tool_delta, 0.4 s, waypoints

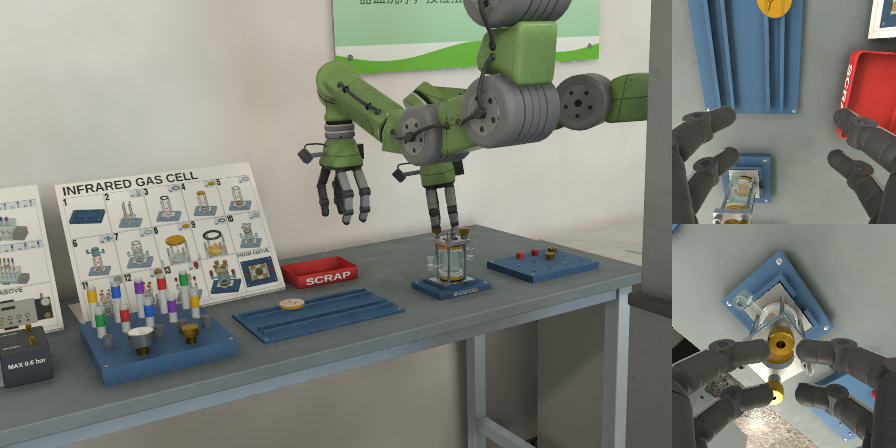R 210 336 1450, 14 99 -2, 15 0 99, 17, tips 19 -16 131, 18 16 130, -18 16 131, -18 -16 131. L 0 288 1420, 0 100 0, -45 0 89, 74, tips 19 45 146, 18 -45 147, -18 -45 146, -18 45 146. Base. Camera 467, -1 21 98, 100 5 0

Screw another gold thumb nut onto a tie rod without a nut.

R500502500498500485499t499502500i500498500m500499500r500501500 L500500500500500500501t500500500i500500500m500500500r500501500 B500500500
